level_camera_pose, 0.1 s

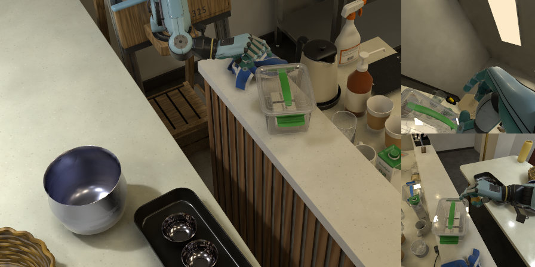R 95 1195 1413, 72 68 -11, 69 -73 -2, 27, tips 15 16 107, 21 72 125, 6 43 75, -10 40 66, -21 39 60. Camera 1425, -5 73 69, 100 7 0
R524799603572568489569427498027t500500500i500500500m500500500r500500500l500500500

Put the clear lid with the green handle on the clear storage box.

R519795603577564490564423498027l501500500
